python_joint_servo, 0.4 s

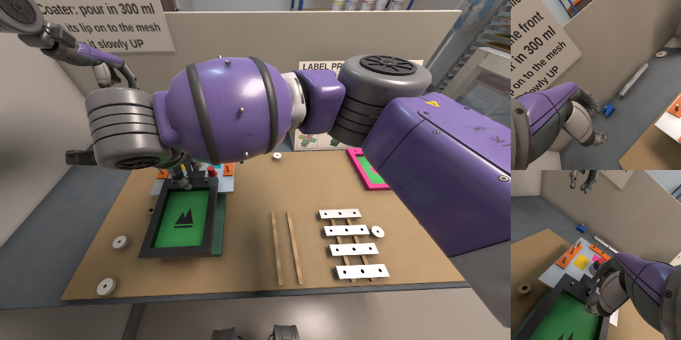R joints 119 0 -90 106 56 -99 103, 430 139 149, -4 0 -100, 100 1 -4, 37, tips 15 21 125, 24 72 125, 7 72 125, -10 40 65. L joints 139 53 -109 69 102 -54 -1, 659 339 230, 0 0 -100, -96 26 0, 38, tips 15 -20 125, 24 -74 125, 6 -74 126, -10 -41 66. Torso joints 387. Base. Head -3 50. Camera 177 -3 462, 65 -3 -76, -4 -100 0
right.servo_j([2.084, -0.006, -1.571, 1.847, 0.976, -1.726, 1.796])
right.gripper.move(0.037)
right.move_thumb(0.015, 0.021, 0.125)
right.move_index(0.024, 0.072, 0.125)
right.move_middle(0.007, 0.072, 0.125)
right.move_ring(-0.010, 0.040, 0.065)
left.servo_j([2.429, 0.919, -1.895, 1.201, 1.785, -0.950, -0.018])
left.gripper.move(0.038)
left.move_thumb(0.015, -0.020, 0.125)
left.move_index(0.024, -0.074, 0.125)
left.move_middle(0.006, -0.074, 0.126)
left.move_ring(-0.010, -0.041, 0.066)
torso.move(0.387)
base.move(0.000, 0.000, 0.000)
head.move(-0.044, 0.868)

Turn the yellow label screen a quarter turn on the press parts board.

right.servo_j([2.085, 0.243, -1.565, 2.004, 0.973, -1.680, 1.716])
right.gripper.move(0.038)
right.move_thumb(0.015, 0.020, 0.125)
right.move_index(0.024, 0.073, 0.125)
right.move_middle(0.007, 0.073, 0.125)
right.move_ring(-0.010, 0.040, 0.066)
left.servo_j([2.425, 0.920, -1.896, 1.202, 1.785, -0.947, -0.018])
left.gripper.move(0.039)
torso.move(0.388)
